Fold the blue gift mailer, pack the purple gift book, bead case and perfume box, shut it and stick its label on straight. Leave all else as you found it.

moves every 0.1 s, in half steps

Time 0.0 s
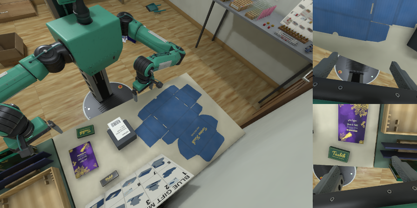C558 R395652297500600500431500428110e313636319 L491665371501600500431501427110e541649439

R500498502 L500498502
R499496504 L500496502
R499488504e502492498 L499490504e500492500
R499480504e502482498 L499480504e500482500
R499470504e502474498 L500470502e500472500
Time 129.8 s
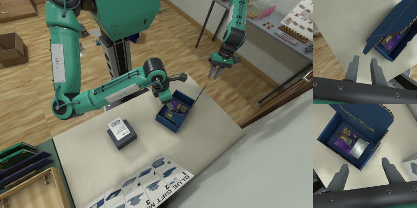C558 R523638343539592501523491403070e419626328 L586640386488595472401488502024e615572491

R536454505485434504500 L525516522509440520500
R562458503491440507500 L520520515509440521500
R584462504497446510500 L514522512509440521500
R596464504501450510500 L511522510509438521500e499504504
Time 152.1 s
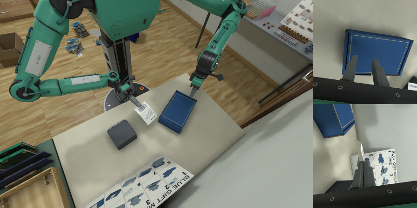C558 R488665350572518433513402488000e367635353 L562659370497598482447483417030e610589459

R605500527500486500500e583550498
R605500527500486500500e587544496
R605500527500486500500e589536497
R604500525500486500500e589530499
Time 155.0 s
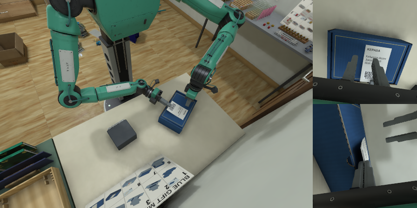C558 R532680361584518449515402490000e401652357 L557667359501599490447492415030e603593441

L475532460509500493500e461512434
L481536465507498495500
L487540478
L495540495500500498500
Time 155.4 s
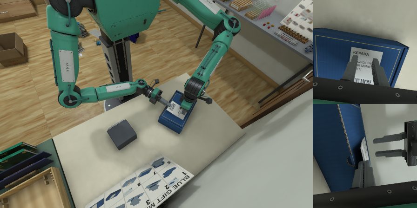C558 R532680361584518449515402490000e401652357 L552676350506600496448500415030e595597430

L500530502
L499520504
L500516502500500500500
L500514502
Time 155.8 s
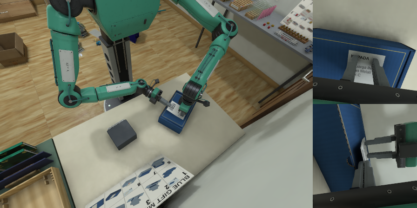C558 R532680361584518449515402490000e401652357 L552681350506600496448500415030e594600429

L500510502
hold
hold
R498496502500500500514
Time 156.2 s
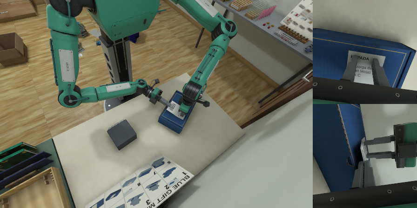C558 R532680361584518449515402491000e401652357 L552682350506600497448500415030e593600429

R498496502500500500509
R498496502
R495494503
R482492512
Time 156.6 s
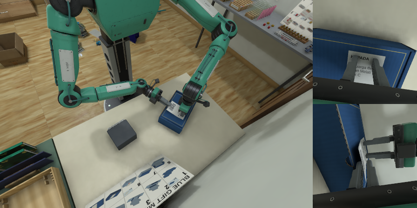C558 R532679361584518449515402491008e401652357 L552682350506600497448500415030e593600429

R467490516e476492497
R460482500510502501500e468484485
R456472480520504503500e461474476
R459466460527506506500e460466466
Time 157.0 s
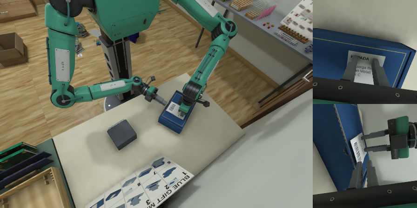C558 R524676361583522449516403483008e393649354 L552682350506600497448500415030e593600429

R462462444533510509500e466458457 L500506502
R467464431539516512500e479454451 L500492502
R473468421544520514500 L495478503
R477470418548522517500 L482472512
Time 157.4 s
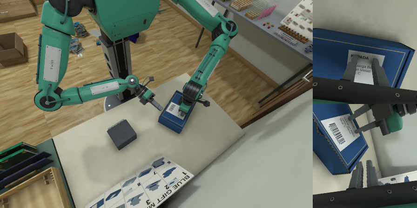C558 R516669346575544450520413454008e387639344 L552680350506600497448500415030e594599429

R477470422550524517500 L469478522e502490498
R475470422550524519500 L462490525e499496496
R475472420550524519500 L464506523e496506497
R477472420550524519500 L478518515
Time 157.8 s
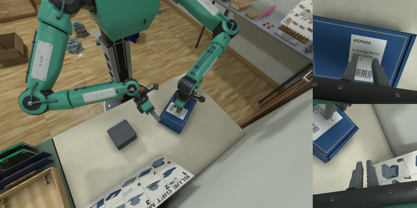C558 R511663328559570459518439422008e387627333 L544678355506600496448500415030e594598429

R478470426546524517500 L491522507
R486480458529514510500 L499520504
R495492489 L499516504
L499510504
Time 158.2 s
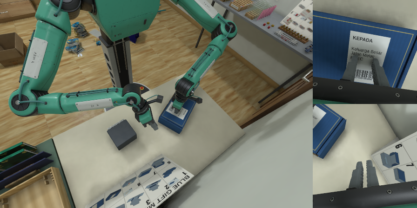C558 R508659317549582470512460409008e388620328 L544682355506600496448500415030e593601429

L499506504
L499492504
L497476506
L484470512
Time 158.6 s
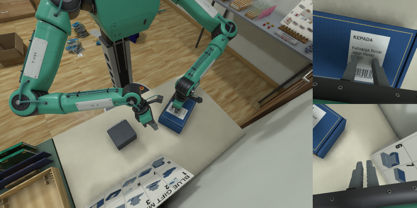C558 R508659317549582470513460409008e388620328 L543680356506600497448500415030e594600430

L469476520
L462492525
L464508523e493504493
L478518515
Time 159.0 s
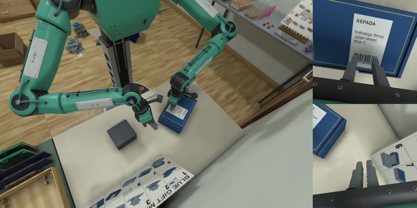C558 R508659317549582470513459409008e388620328 L536679360506600496448500415030e593600429

L491522505
L499522504
L499518504
hold
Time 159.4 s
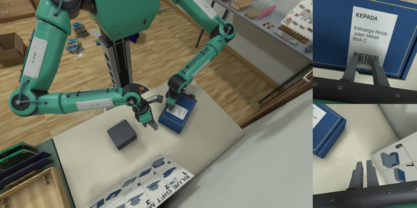C558 R508659317549582470513459409008e388620328 L535682360506600496448500415030e592602429

L500508502
hold
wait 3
R502496502
hold
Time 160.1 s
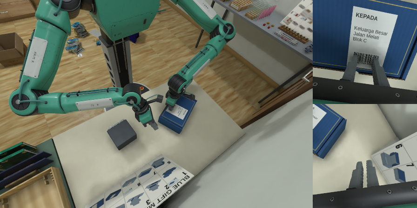C558 R508659318549582470513459409008e388620328 L535682361506600497448500415030e592602429

hold
hold
R457492502506508501540 L500486502500500500540
R415486500514518504540 L501462504
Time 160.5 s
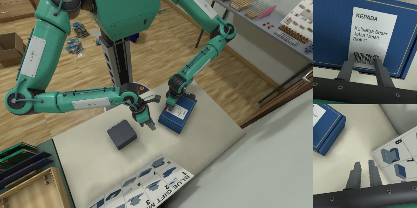C558 R502658317547583471509463408027e385619328 L535681360506600497448500415053e592602429

R397482499516520504540 L508444517498500500500
R399482502516520502532 L517442537496500497500
R401484502516520502500 L536450560493500495500e545462553
R411484501516518504500 L547462579493502495500
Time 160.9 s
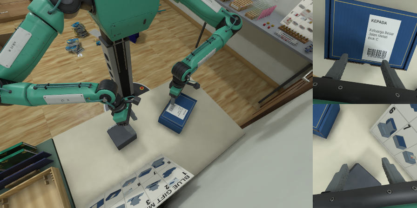C558 R480654317542587474495474404070e366608331 L541669370508599493448498415070e599595436

R445488500510510503500 L552466588493502495500
R482496501 L554466591493500495500
L554466589493500495500
L552466588493500495500e534466604
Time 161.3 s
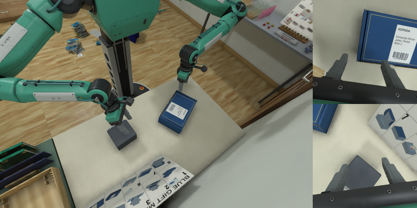C558 R476654317540588476493477403070e360603333 L552662389512598487447495415070e610590457

L550466588493500493500e529464607
L550466588493500493500e522468616
L552466590493500493500e512468625
L549466584493502495500
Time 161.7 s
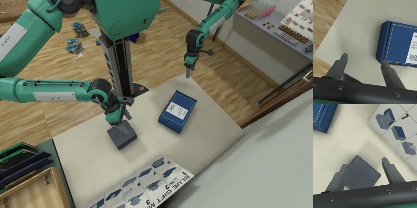C558 R476653317540588476493477403070e360603333 L564655408516597480446492416070e615582483

L527480550494502497500
L510494518498500498500
hold
L498500498
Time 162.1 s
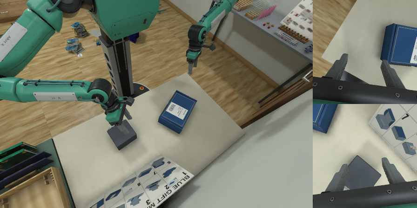C558 R476654317540588476493477403070e361603333 L566653412517596479446491417070e614580493

hold
hold
R497496506 L499498504
L499498504
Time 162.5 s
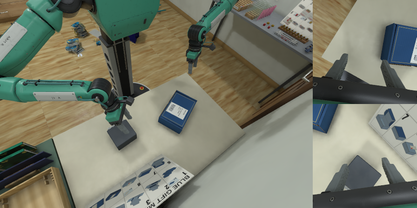C558 R476653318540588476493477403070e360603333 L566653412517596479446491416070e614580493

hold
R498500502
hold
hold
hold
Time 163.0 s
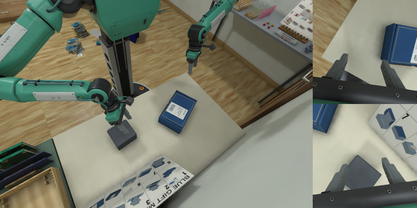C558 R475653317540588476493477403070e360603333 L566653412517596479446491416070e614580494

hold
hold
hold
hold
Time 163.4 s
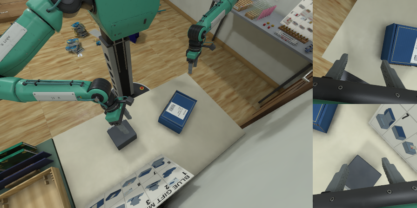C558 R475654317540588476493477403070e360603333 L566653412517596479446491416070e614580494

done
